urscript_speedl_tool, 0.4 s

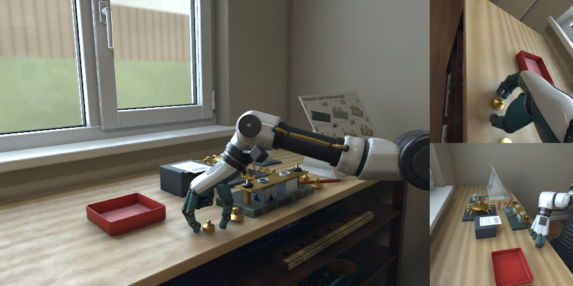R -17 300 688, 0 100 0, -99 0 -13, 40, tips 15 18 124, 24 75 125, 6 71 125, -10 40 62, -21 39 57. Base. Camera 317, 0 18 98, 100 2 0

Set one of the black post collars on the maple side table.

speedl(in_tool([0.001, 0.000, -0.041, 0.00, 0.01, 0.00]), a=5)
rq_move(165)
set_thumb([0.000, 0.011, 0.001])
set_index([-0.001, -0.010, -0.001])
set_middle([0.000, -0.001, 0.001])
set_ring([0.000, 0.000, 0.005])
set_little([-0.001, 0.000, 0.004])
set_base([0.000, 0.000, 0.000])
